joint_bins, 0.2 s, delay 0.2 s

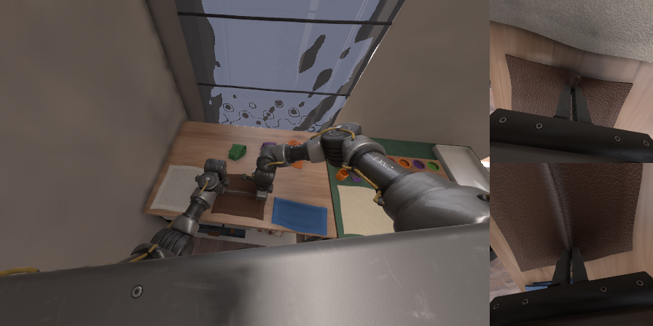R joints 62 12 -113 79 -56 -22 80, 435 -116 749, 0 0 -100, 97 -24 1, 6. L joints 16 -8 -25 70 10 -88 92, 482 71 748, 0 0 -100, 97 -24 0, 5. Torso joints 862. Base. Head -6 57. Camera 120 -7 1544, 54 -5 -84, -10 -99 0

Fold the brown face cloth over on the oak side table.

137 131 130 142 120 129 138 16 130 131 122 142 131 115 132 15 129 128 128 128 128 128
